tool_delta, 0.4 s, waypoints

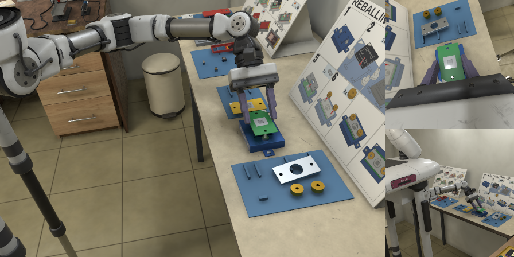R 115 517 692, 11 74 -67, -99 0 -15, 53. Base. Camera 574, -6 61 79, 100 9 0

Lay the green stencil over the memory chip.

R496500503500500500498 B500500500
